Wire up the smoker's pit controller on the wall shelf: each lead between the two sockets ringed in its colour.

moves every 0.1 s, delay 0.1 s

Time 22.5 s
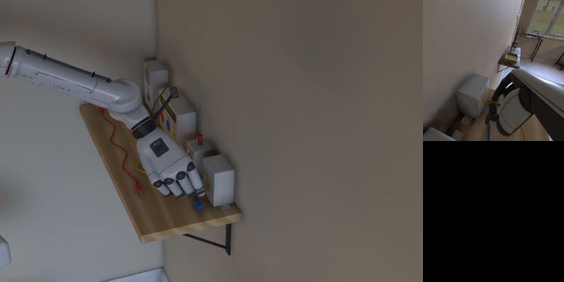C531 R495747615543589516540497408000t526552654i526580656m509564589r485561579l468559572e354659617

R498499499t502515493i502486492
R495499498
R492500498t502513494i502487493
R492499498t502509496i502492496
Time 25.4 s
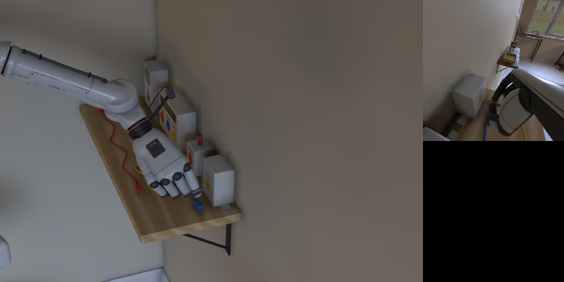C531 R492747613543589516540497408000t526551654i526580656m509564589r485561579l468559572e351659617

hold
hold
R501498501
R503496502
R504497502
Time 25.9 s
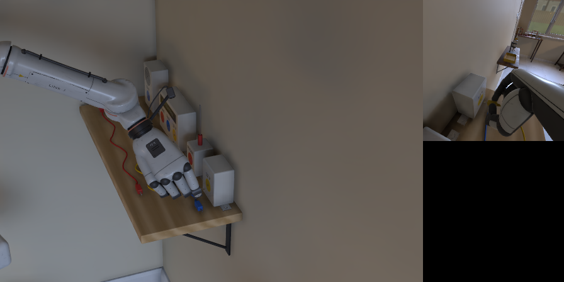C531 R493746614543589516540497408000t526551654i526580656m509564589r485561579l468559572e352659617

R503498501
R503499501
R503499501
R502500501
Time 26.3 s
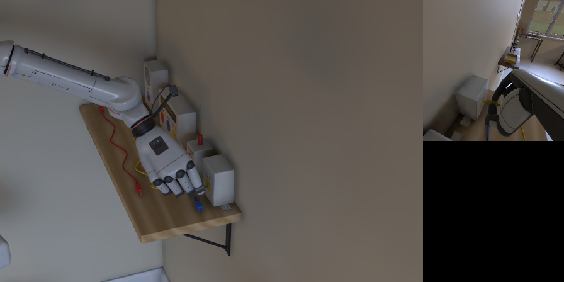C531 R495746615543589516540497408000t526551654i526580656m509564589r485561579l468559572e353659617

R502499501
R502499501i501493497
Rt501509497i502492496
Rt501507498i501493497
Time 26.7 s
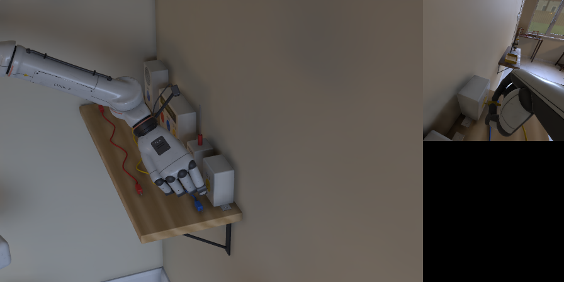C531 R495746615543589516540497408000t526551654i526580656m509564589r485561579l468559572e354660617

Rt501509497i501492496
Rt502510496i502490495
R499499500t502512494i503488493
R497499499t502514493i503486492
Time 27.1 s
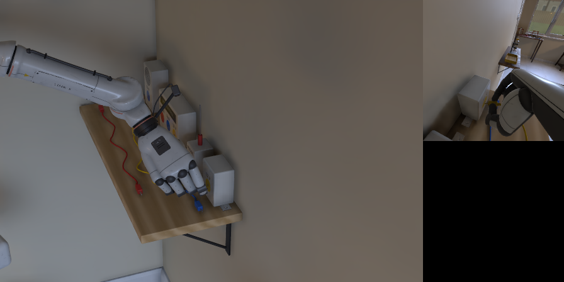C531 R495746615543589516540497408000t525552654i526580657m509564589r485561579l468559572e354660617

R494499498t502513494i502487493
R492500497t501508496i501491495
R492500497t501505498i501494497
hold
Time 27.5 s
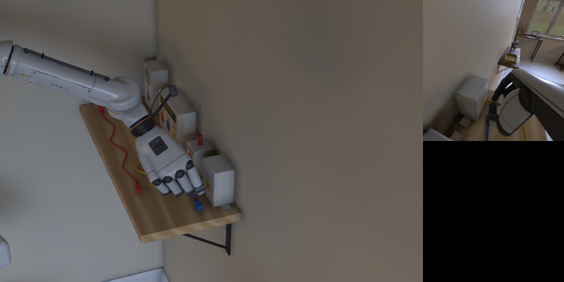C531 R493746614543589516540497408000t526552654i526580656m509564589r485561579l468559572e352659617

Rt501506498
hold
hold
R499499500
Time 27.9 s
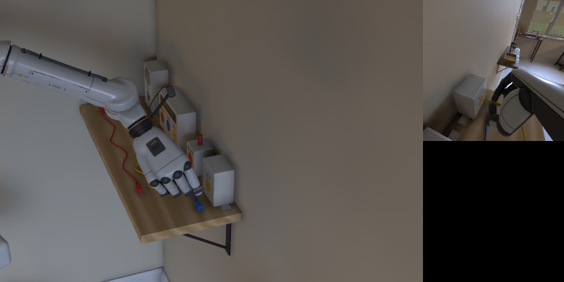C531 R493746614543589516540497408000t526551654i527580656m509564589r485561579l468559572e351659617

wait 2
R497499499
R494500498
R487501494499501502500
R480503490499502504500
R476506487499502505500
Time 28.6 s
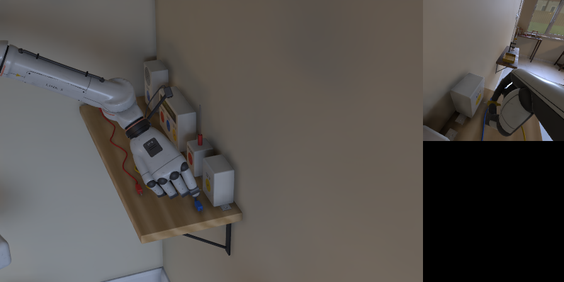C531 R489747612542590514539497408000t526551654i527580656m509564589r485561579l468559572e348658616

R476509486498502506500
R483510490498502504500t501507497i501493496
R492510495499501502500t501509496i501491495
R497511498t501508497i501492496
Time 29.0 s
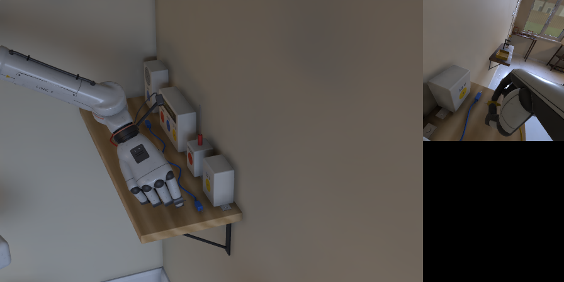C531 R480751606537592511537497407000t526551654i526580656m509564589r485561579l468559572e345658616

R500510499t501506498i501494497
R500507500
R499504500
Rt501507497
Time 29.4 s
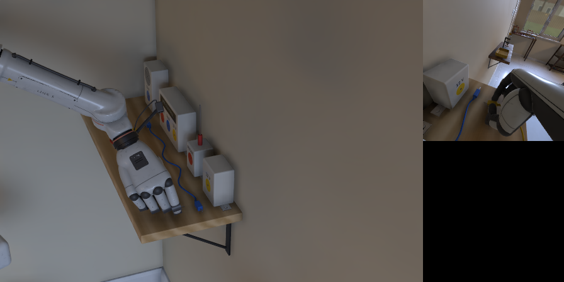C531 R480754606536593511537497407000t526551654i526580656m509564589r485561579l468559572e346658616

Rt501509497i501492496
Rt501510496i501490495
Rt501512495i502489494
Rt501510496i502491496
